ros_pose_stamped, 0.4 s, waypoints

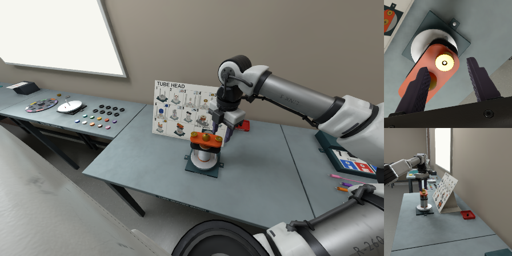R 588 104 208, 0 0 -100, -43 -90 0, 50. Base. Camera 243 40 545, 65 35 -68, 47 -88 0
pose: {position: {x: 0.5882, y: 0.1037, z: 0.2083}, orientation: {x: 0.975, y: -0.221, z: -0.002, w: 0.001}}
gripper: {position: 0.0497}
base: {forward: 0.0000, left: 0.0000, turn_left: 0.000}

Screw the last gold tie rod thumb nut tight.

pose: {position: {x: 0.5549, y: 0.0570, z: 0.2716}, orientation: {x: 0.975, y: -0.222, z: -0.002, w: 0.001}}
base: {forward: 0.0000, left: -0.0001, turn_left: 0.000}
